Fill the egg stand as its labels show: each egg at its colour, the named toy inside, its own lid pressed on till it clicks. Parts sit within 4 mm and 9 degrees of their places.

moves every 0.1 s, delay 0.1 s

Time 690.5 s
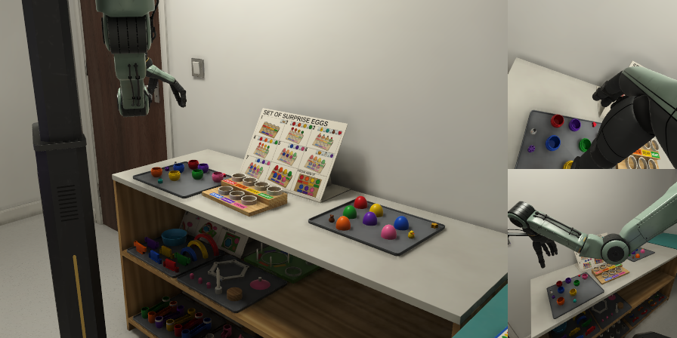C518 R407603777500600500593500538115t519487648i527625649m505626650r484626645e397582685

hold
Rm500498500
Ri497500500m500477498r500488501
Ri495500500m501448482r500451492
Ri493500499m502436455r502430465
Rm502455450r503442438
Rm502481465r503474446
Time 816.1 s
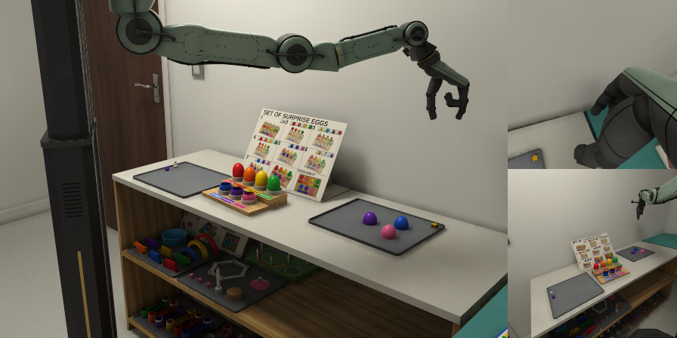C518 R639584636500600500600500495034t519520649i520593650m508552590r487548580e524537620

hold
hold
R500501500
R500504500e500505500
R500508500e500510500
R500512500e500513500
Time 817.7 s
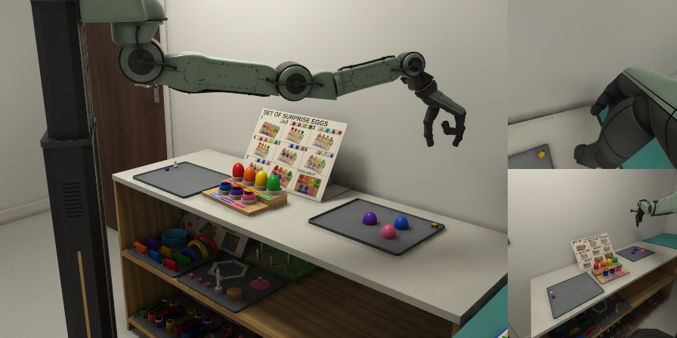C518 R639607636500600500600500495034t519520649i520593650m508552590r487548580e524560620

R500520500e500520500
R500520500e500521500
R500521500e500521500
R500520500e500521500
R500520500e500521500
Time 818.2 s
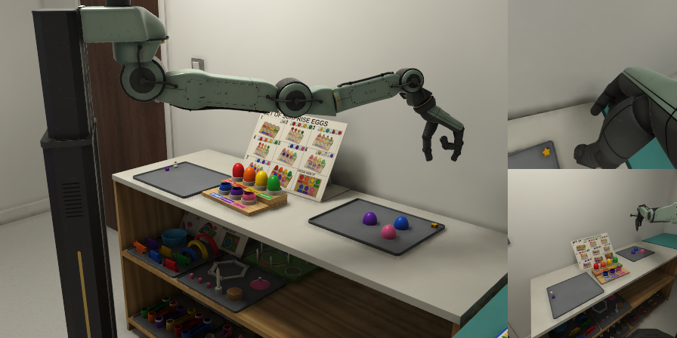C518 R639619636500600500600500495034t519520649i520593650m508552590r487548580e524572620

R500521500e500522500
R499522500e500522500
R500519500e500519500
R500519500e500519500
R500519500e500519500
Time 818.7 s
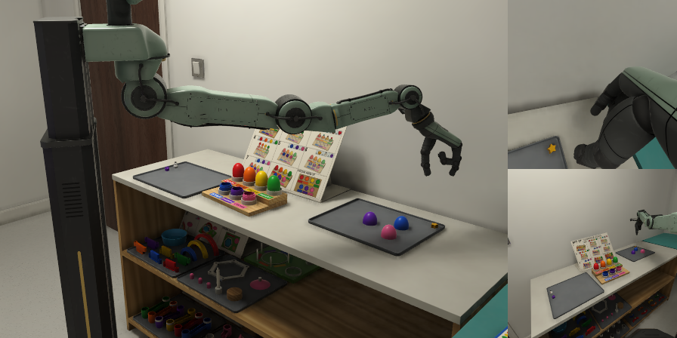C518 R639630636500600500600500495034t519520649i520593650m508552590r487548580e524583620

R500520500e500520500
R500520500e500520500
R500519500e500520500
R500519500e500520500
R500521500e500521500
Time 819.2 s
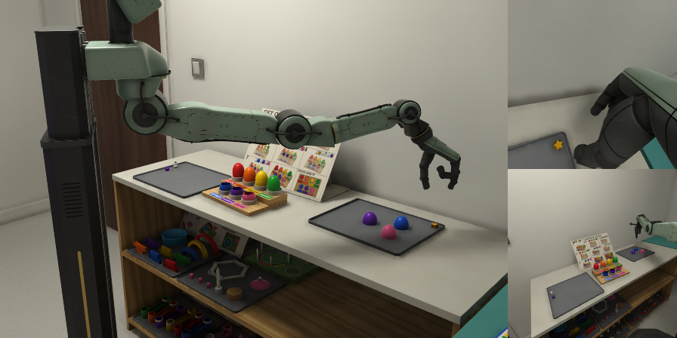C518 R639641636500600500600500495034t519520649i520593650m508552590r487548580e524594620

R500521500e500521500
R500521500e500521500
R500520500e500521500
R499520500e500522500
R500519500e500520500
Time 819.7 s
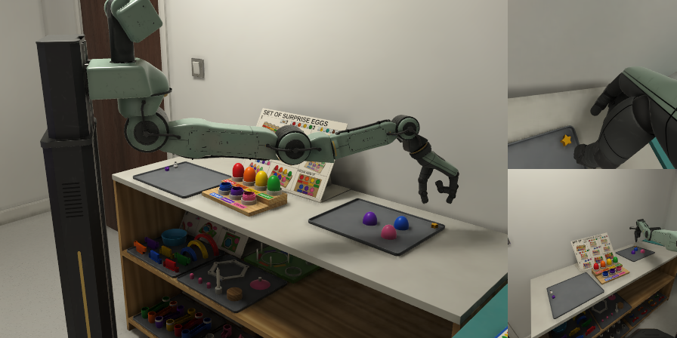C518 R639653636500600500600500495034t519520649i520593650m508552590r487548580e524606620

R500516500e500518500
R500512500e501515500
R500508500e500510500
hold
hold
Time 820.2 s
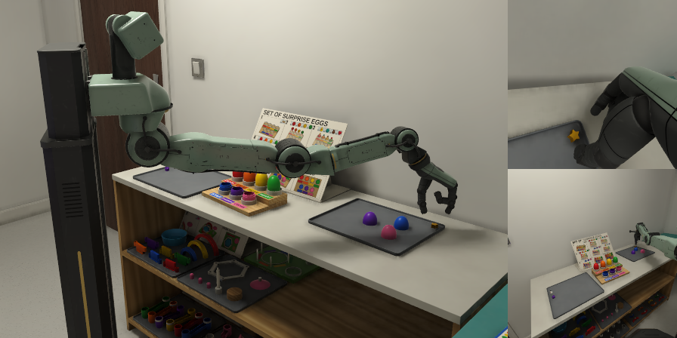C518 R639660636500600500600500495034t519520649i520593650m508552590r487548580e524613620

hold
hold
hold
R500511500
R500521501t500504500i499496500
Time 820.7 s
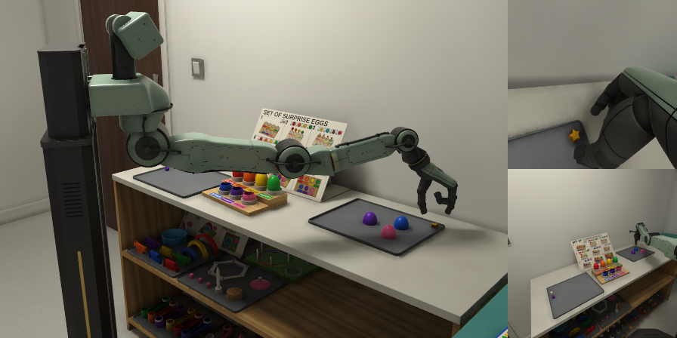C518 R639660636500600500600500495034t519520649i520593650m508552590r487548580e524613620

R501523501t500505500
R501518501i500496500
R500512500t500504500i500496500
R500507500t500504500i500496500
R499505500t500504500i500496500
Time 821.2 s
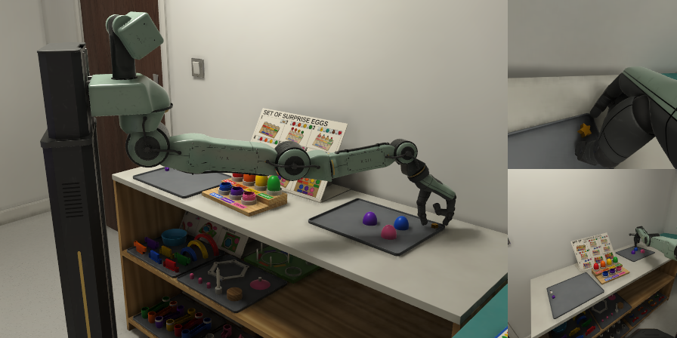C518 R639669636501600500600499495026t519525649i519588650m508552590r487548580e524614620

R499505500t500504500i500496500
Rt500504500i501496500
Rt500504500i501496500
Rt500505500i501495500
Rt500504500
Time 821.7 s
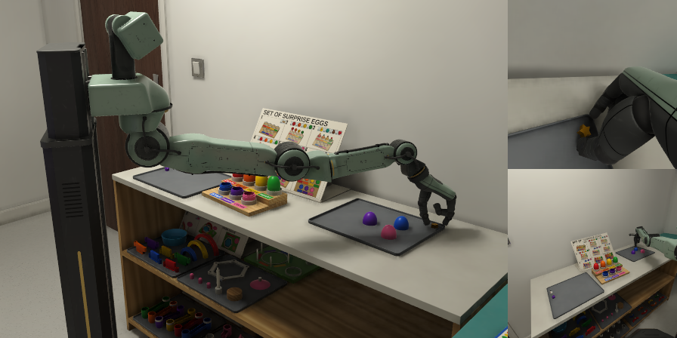C518 R639669636501600500600499495019t520531649i520587650m508552590r487548580e523615620

Rt500504500i500495500
Rt500504500i501495500
Rt500504500i501494500
Rt500504500i501494500
R498506500t500504500i501493500
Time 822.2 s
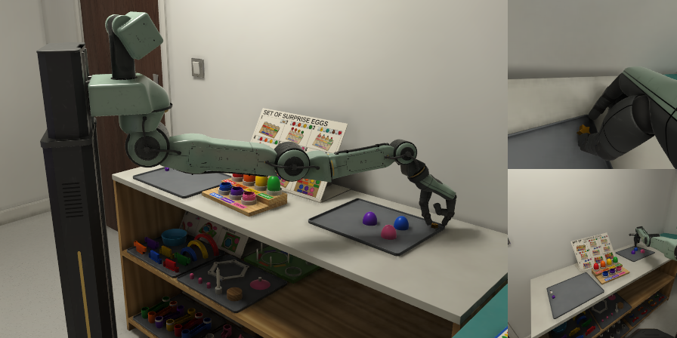C518 R639669636501600500600499495010t520538649i520583650m508552590r487548580e523615620

Rt499504500i500494500
Rt499504500i500494500
Rt500501499i500498499
R500497500t501505498i501495498m500500498r500500499
R500492500t501509497i501492497m500499496r500500496e501490500
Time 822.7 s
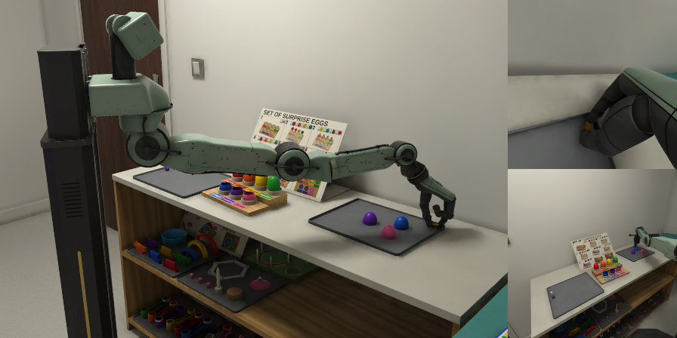C518 R639671636500600500600500495005t519540649i521576650m508552590r487548580e523615620

R500486500t501511497i501491498e500484500
R499481500i501491498m500500496r500500496e500480500
R499478500t502510497m500500496r500500497e500478500
R500474500i502490497m500500496r500500497e500477500
R500472500m500500496r500501497e500477500
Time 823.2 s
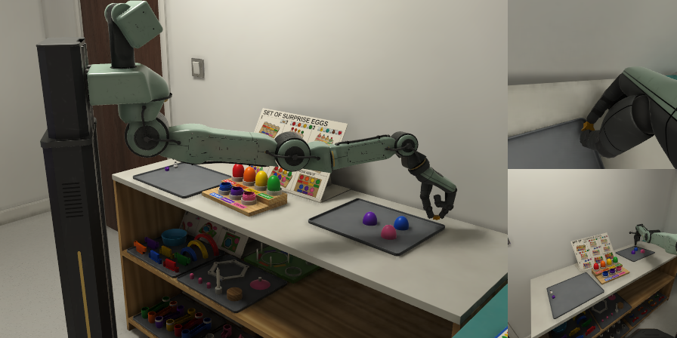C518 R639661636500600500600500495002t519542648i521575650m508552583r487548574e523604620

R500473500m500500496r500501497e500477500
R500477500t501510497i501490497m500500496r500501497e500477500
R500478500m500500497r500501497e500477500
R500478500e500478500
R500478500m500501498r500501498e500479500
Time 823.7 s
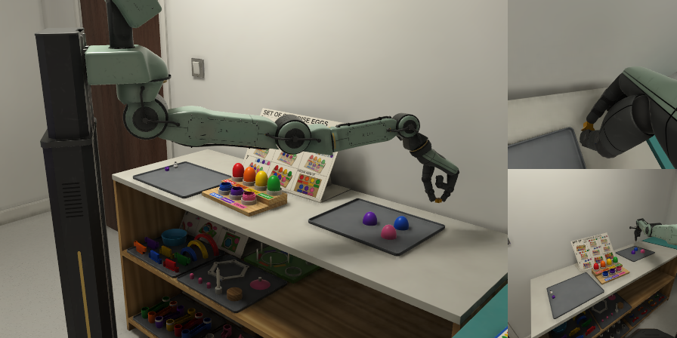C518 R639647636500600500600500495002t520542648i521575650m508552578r486550569e524591620

R499481500e500480500
R499479500e500479500
R500479500t502511497m500501499r500501499e500478500
R500479500e500477500
R500478499e500478500
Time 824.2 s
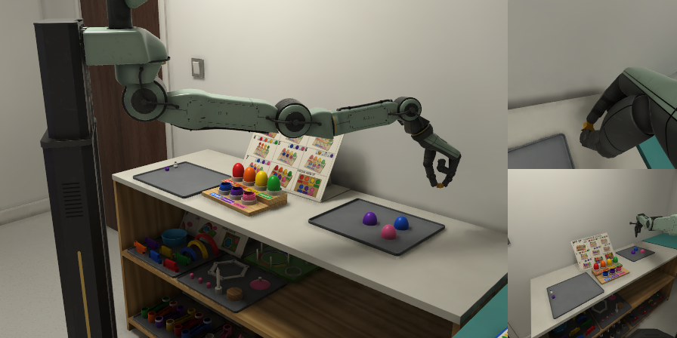C518 R639635636500600500600500495003t520542648i521575650m508553576r486551567e523579620

R500477500e500478500
R500479500e500478500
R500480500e500478500
R500483500e500479500
R500488500e500484500
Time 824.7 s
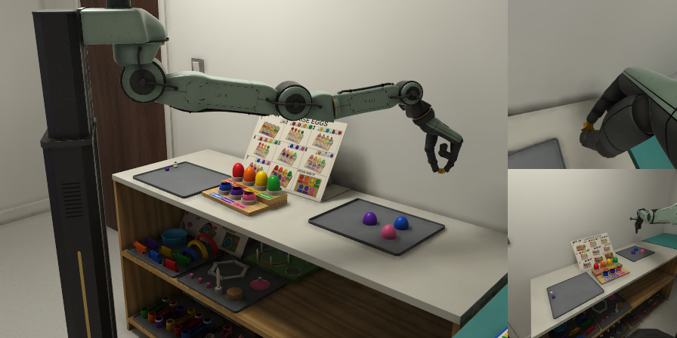C518 R639623636500600500600500495003t520542648i521575650m508554575r486552567e524567620

R500494500e500492500
hold
R500500500
hold
hold
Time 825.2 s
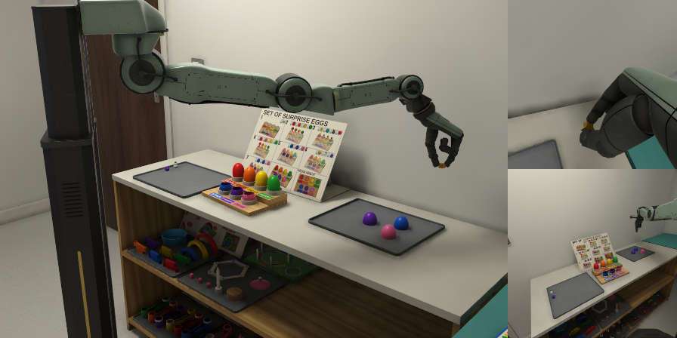C518 R639621636500600500600500495003t520542648i521575650m508554575r486552567e523565620

R495500502
R489501504
R485503505
R483502505500499501500
R479503507500498501500
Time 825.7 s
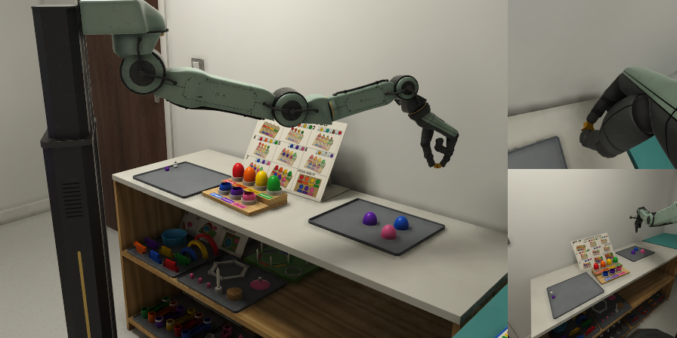C518 R634622638500600500600500495003t520542648i521575650m508554575r486552567e519581621

R475503508500498500500
R474504509
R472504509500498501500
R467505511500497501500
R462506513500497501500
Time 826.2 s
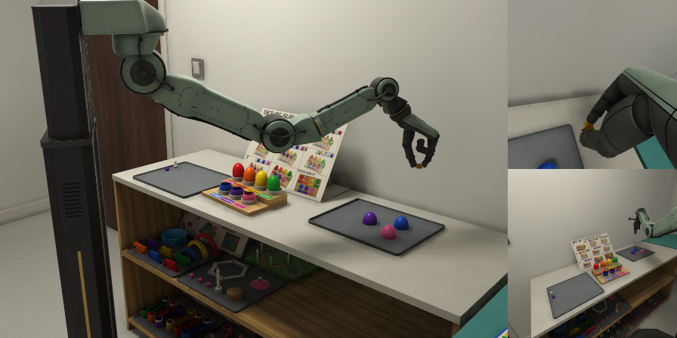C518 R620623642501600500600499499003t520542648i521575650m508554575r486552567e509600623

R457507515500497501500
R451507517500496501500
R447508519500495502500
R444509519500495502500
R442510521500494501500
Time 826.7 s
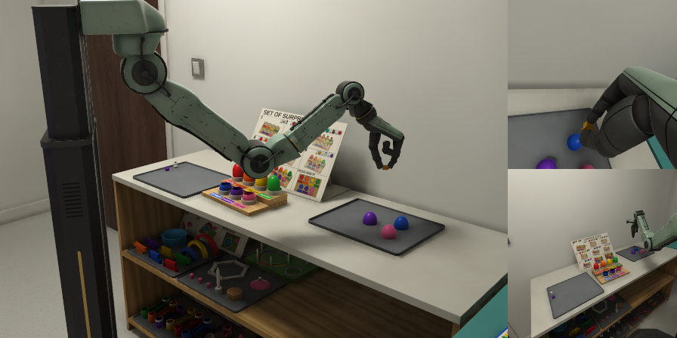C518 R593627651501600500600499506003t520542648i521575650m508554575r486552567e492620625

R441510521500494501500
R441509522500494502500
R442509522500494502500
R442510522499494502500
R442510523499494502500
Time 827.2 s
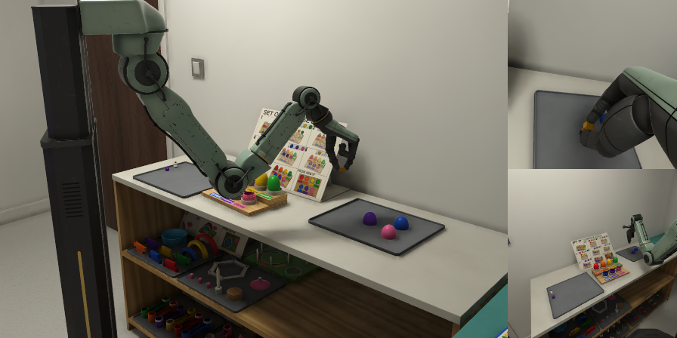C518 R561632663501600500599499517003t520542648i521575650m508554575r486552567e471635627

R442509524500494501500
R442510524500494501500
R442510525500494502500
R443510526500494502500
R444510527500494501500
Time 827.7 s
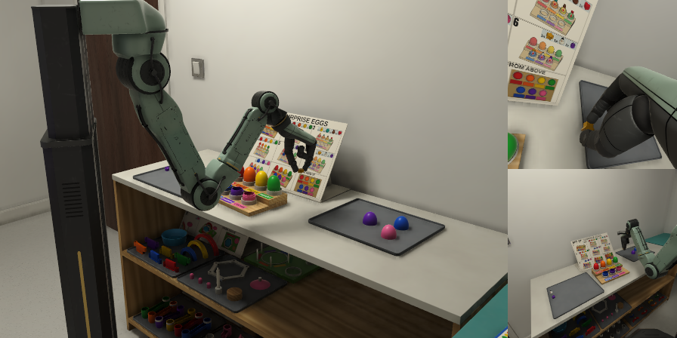C518 R528638676501600500596499528003t520542648i521575650m508554575r486552567e451643627

R444510528500494501500
R444510529500494501500
R445511530500494501500
R445511530500494501500
R445512530501495502500
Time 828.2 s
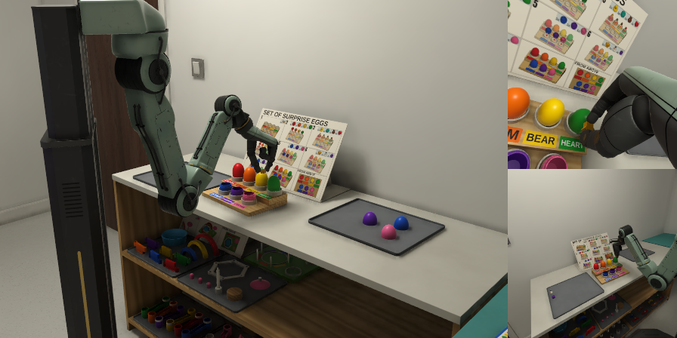C518 R498643692501600499592499538003t520542648i521575650m508554575r486552567e436646625

R447514530501495502500
R451520528500495501500
R458525524500496501500
R473526515
R487523507501499501500
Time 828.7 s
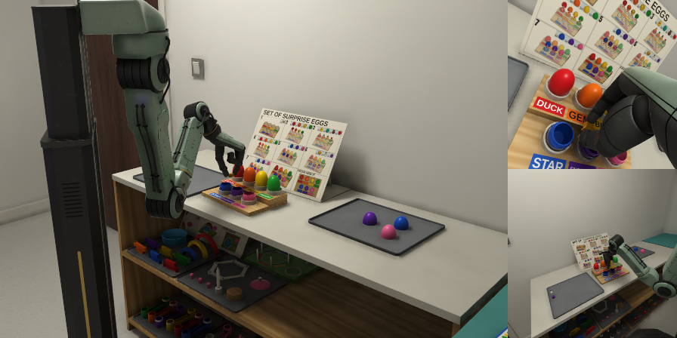C518 R471654706500600499589500545003t520542648i521575650m508554575r486552567e428647621

R496514503
hold
hold
hold
R501500502
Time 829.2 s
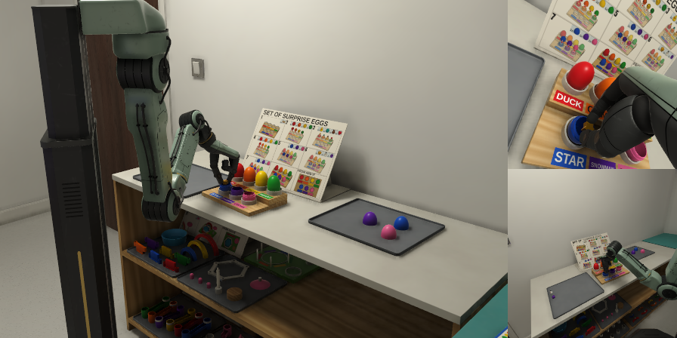C518 R470658707500600500589500546003t520542648i521575650m508554575r486552567e427648619

R502501503
hold
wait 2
R500500500t501505499i501495499
R500501500t500501500i500499500
Rt500499500i500501500
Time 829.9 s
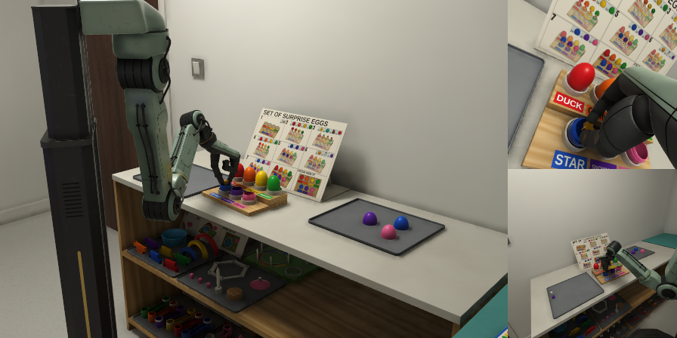C518 R470659708500600500589500546004t520541649i521575650m508554575r486552567e428648620

hold
Rt500499500i500501500
hold
R500498500t500495500i499505500m500500501r500500501
R500495500t500489500i498510500m500499506r500498506
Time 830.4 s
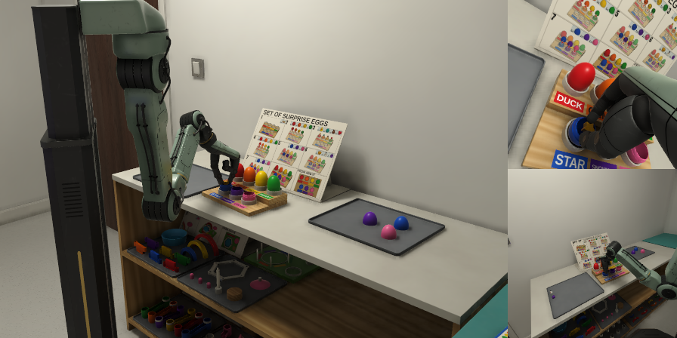C518 R470659708500600500589500546007t519539649i521577650m508554575r486552567e428648620

R500489500m500498509r500497508
R499484502i500503500m500498509r500497508
R492486512500499500500i500498500m499500507r500499506
R483490525500498500500m499500503r500500504
R475496537500495499500m500500503
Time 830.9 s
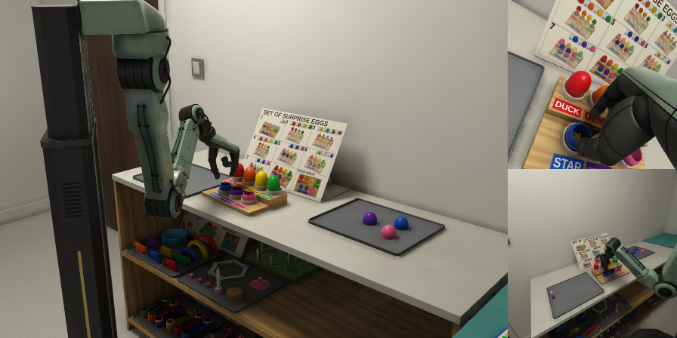C518 R468653712500600501588500547020t519529649i520585650m508552587r487548578e428646627

R469500545500493499500m500501502
R467502548501492499500m500501502r500500501
R466503550502491499500
R466504549502490499500
R466504549502490499500
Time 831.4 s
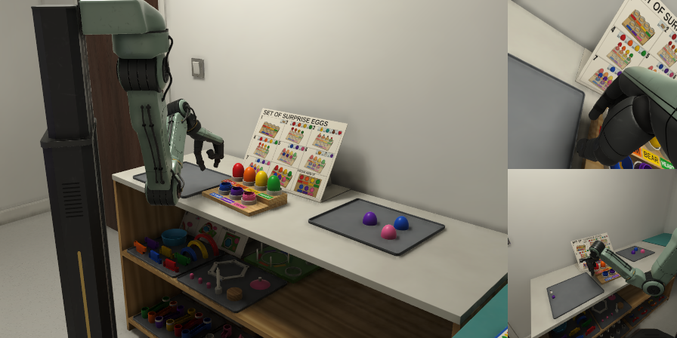C518 R450653737502600501581498559020t519529649i520584650m508552589r486548580e425641644

R466504550502489499500
R466504550502489500500
R466504549502490500500
R466504549503490499500
R466504549503490499500
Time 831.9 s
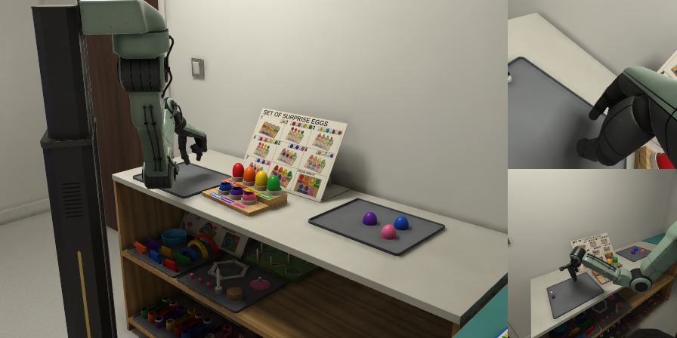C518 R431655765504600503568495573020t519529649i520584650m508552589r486548580e418632661

R467505549502490499500
R469506547502491500500
R471507542503493500500
R478508532503495500500
R486509521
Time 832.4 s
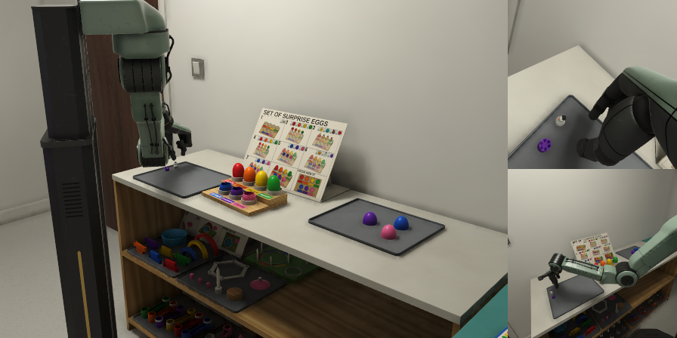C518 R414659790505600506555492583020t519529649i520584650m508552589r486548580e412619676

R494506510
hold
hold
hold
hold
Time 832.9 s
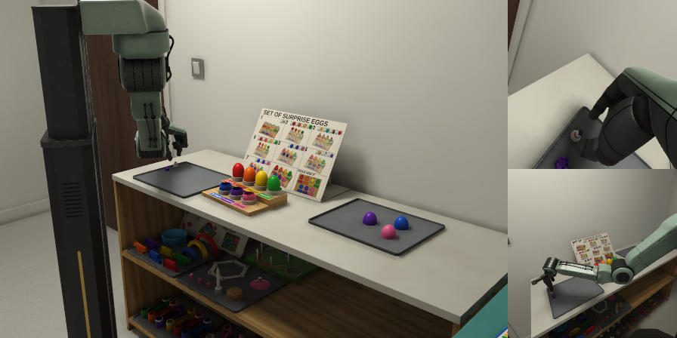C518 R411661794505600507554491584020t519529649i520584650m508552589r486548580e411617678

hold
R501500501
hold
hold
hold
R501508501t500504500i500496500
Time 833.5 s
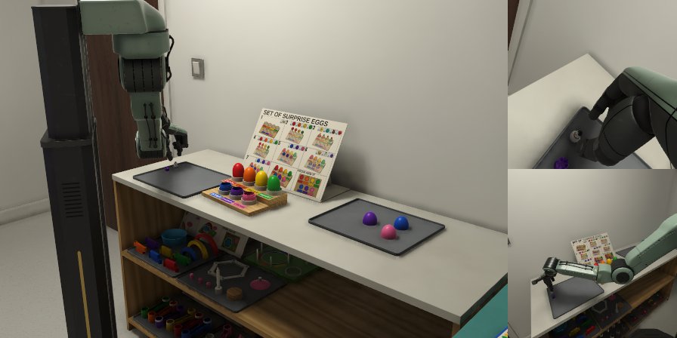C518 R412661794505600508554491584020t519529649i520584650m508552589r486548580e411617678

R502517503t500505500i501495500
R502518502t500505500i501494500
R501514501t500505500i501494500
R500510499t500504500i500495500
R500506499t500504500i500495500
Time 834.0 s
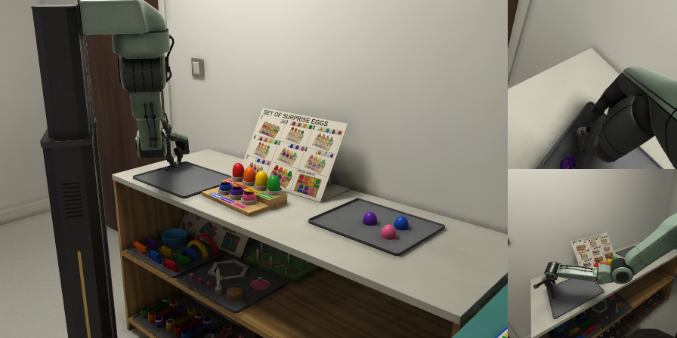C518 R412669795505600507554491584009t520536649i521576650m508552589r486548580e412617678

Rt500504500i501495500
Rt500505500i501494500
Rt500505500i501494500
R500500500t500505500i500495500
Rt500502499i500497499
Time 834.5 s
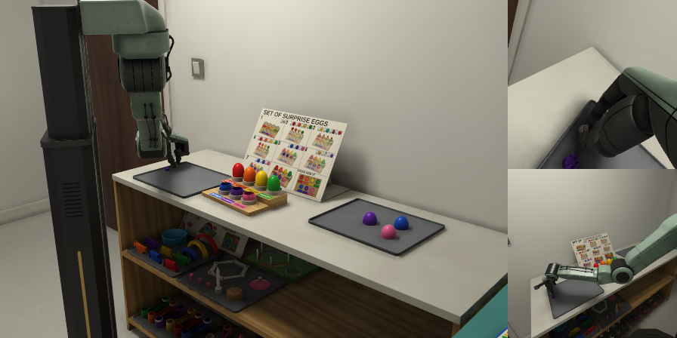C518 R412670795505600508554491584001t520541649i522569651m508552589r486548580e412617678

Rt500506498i501494498m500500498r500500498
Rt501510496i502490496m500500496r500500496
Rt501512496i502489496
R500498499i502488496m500500496r500500496
R502490497t501512497m500500496r500500497
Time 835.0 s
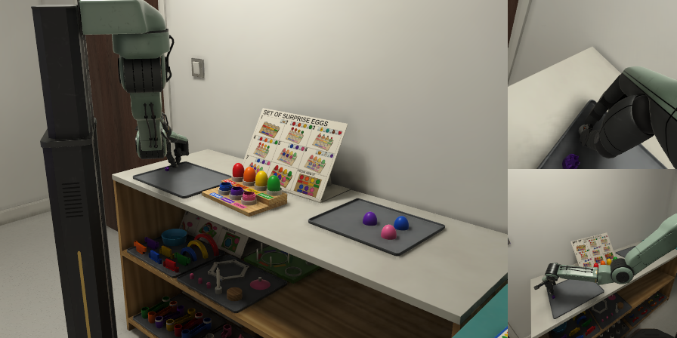C518 R412669795505600508554491584000t519542648i522568650m508552585r487548575e412617678

R505482493m500500496r500500497
R511479484m500500496r500501497
R517480475
R522484469m500500496r500501497
R527489462
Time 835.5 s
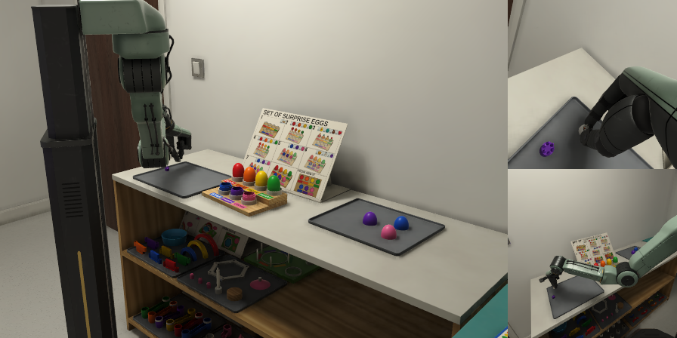C518 R420659785505600508554491584000t519542649i522568650m508553579r486550571e415626669

R531493456m500501497r500501497
R534496452
R535497451
R536497450t502511496r500501499
R535497450
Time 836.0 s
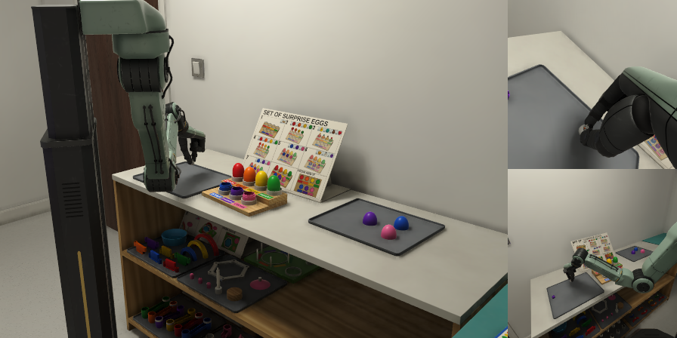C518 R438656759504600509554490584000t519542648i522568650m508554576r486551568e424639648

R535497451
R536497451
R536497450
R535498450
R535498450
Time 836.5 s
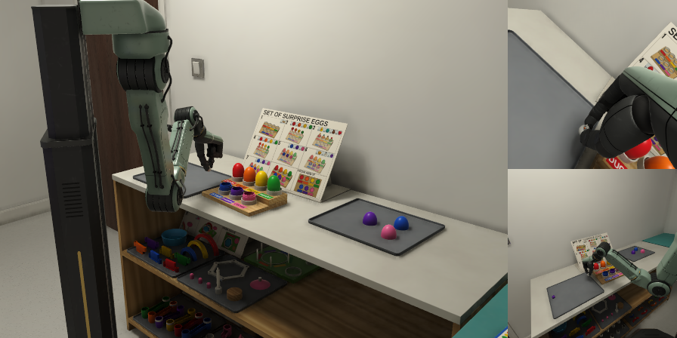C518 R457654731504600508554491584000t519542648i522568650m508554576r486551567e428646627

R535497450
R535497450
R535499451
R533503454
R528507460
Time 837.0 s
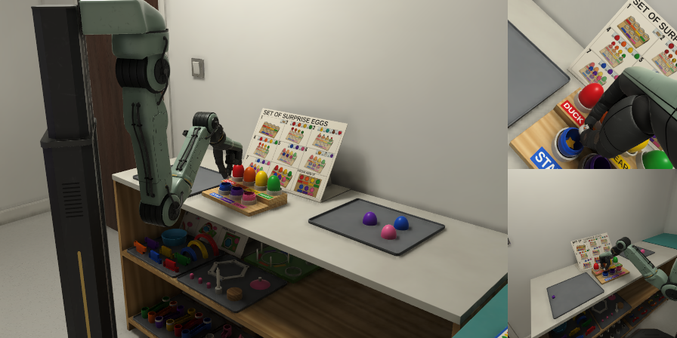C518 R476654704504600508554491584000t519542648i522568650m508554576r486551567e427649610

R520512472
R511514485499500499500
R505509494t503511497i501489496
hold
hold
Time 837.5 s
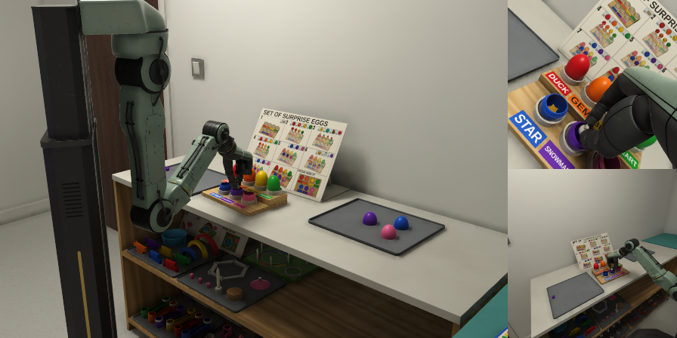C518 R482658696505600508554491584000t520542648i522568650m508554576r486551567e423649604

R500500500t502511497i502490497
R500501500t501505499i501496499
Rt499500500i500501500
Rt500499500
hold
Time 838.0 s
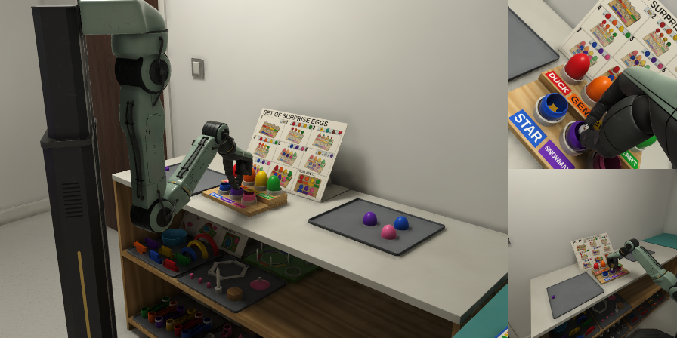C518 R482659696505600507554491584002t520541649i522569650m508554576r486551567e423649604

Rt501499500i500501500
R500498500t500498500i499502500
R500495500t500494500i499507500m500500502r500499502
R500489500t500491500i499510500m500499506r500498506
R499484502t500489500i499512500m500499504r500497508
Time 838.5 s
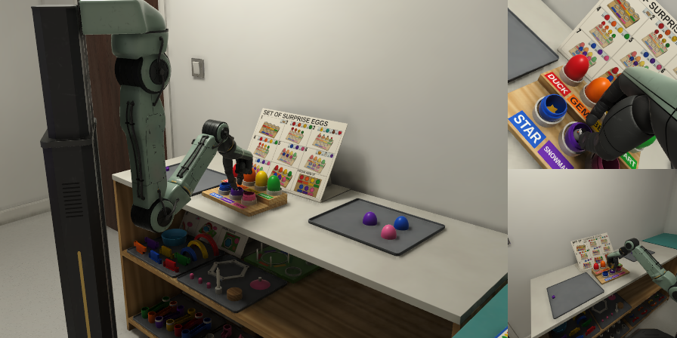C518 R482656696505600508554491584011t520535649i521576650m508553579r486550570e424649605

R490485511t500489500i499511500m500499508r500498508
R480490523t500494500r500499506
R472496533499500501500m500500506r500500504
R466500540
R462502544499500501500m500500503
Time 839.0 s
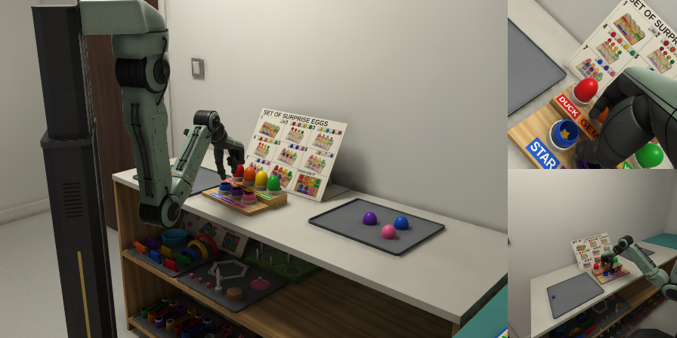C518 R470652710504600506554492584025t520525649i520587650m508552588r487548579e428648615

R461503545
R461503545499499501500
R461504545
R461504545499500501500
R461504545
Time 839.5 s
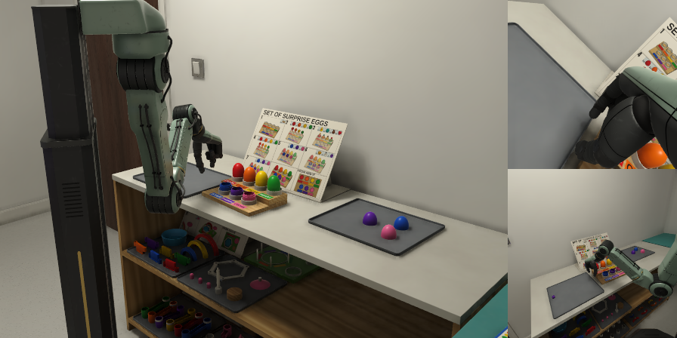C518 R448654735503600503554495584025t520525649i520587650m508552589r486548579e427645634

R461503545500500501500
R462503545500500502500
R462504545499500502500
R462504546
R461504546500499501500
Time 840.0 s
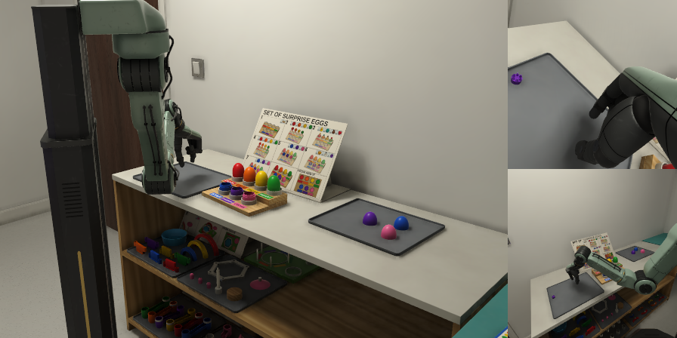C518 R426656761502600501554498584025t520525649i520587650m508552589r486548579e419636655

R462504545
R464505543500500501500
R467506540
R474508531
R483509520501500501500
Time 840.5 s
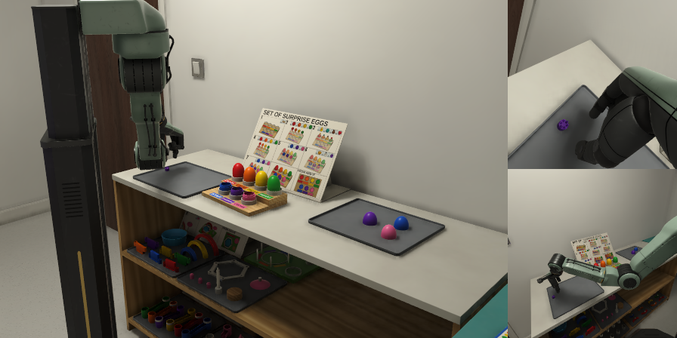C518 R406659783501600499554500584025t520525649i520587650m508552589r486548579e410622673

R493506509
R500502502
hold
hold
R502510501t500502500i500498500
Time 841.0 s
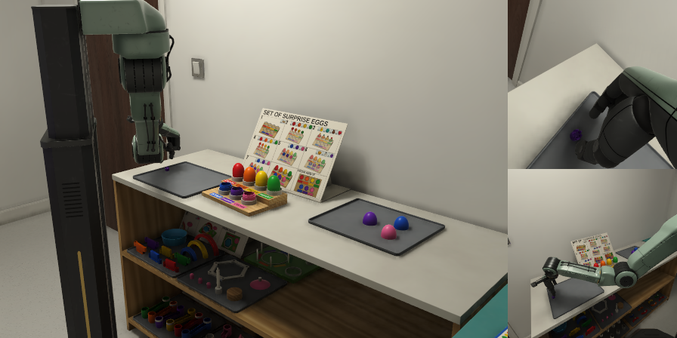C518 R404661785500600500554500584025t520525649i520587650m508552589r486548579e409620675

R502518501t500505500i500494500
R502519500
R501516500t499504500i500494500
R500511499t500504500i501494500
R500506499t500504500i501494500
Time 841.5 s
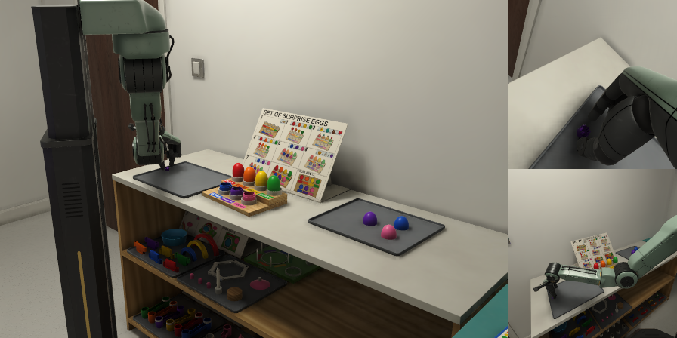C518 R405670785500600500554500584015t519531649i520579650m508552589r486548579e410621674

Rt500504500i501494500
Rt500504500i501494500
R500500500t499504500i500494500
Rt500504500i500494500
Rt500505500i500494500
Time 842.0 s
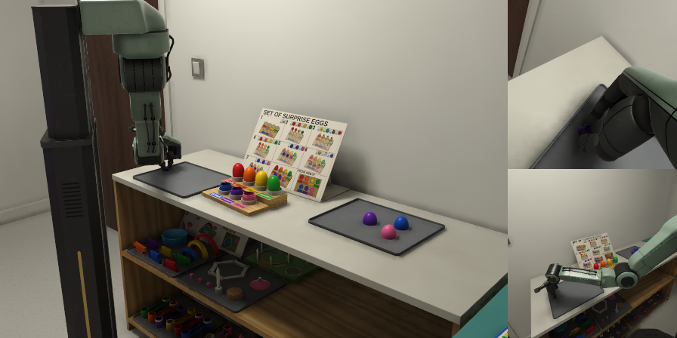C518 R405670785500600500554500584006t519536649i521571651m508552590r486548579e410621674

Rt501503499i501496499
Rt501507498i502493497m500500497r500500498
Rt501511496i502489495m500499496r500500496
Rt501512497
Rt501512497i501488496m500500496r500500496
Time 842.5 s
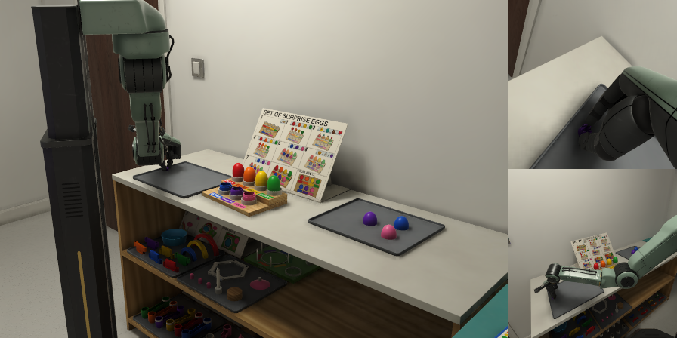C518 R405670785500600500554500584003t519538648i522569650m508551586r487548576e410621674

Rm500500496r500500497
Ri502489497m500500496r500500497
Rm500500496r500501497
hold
Rm500500496r500501497
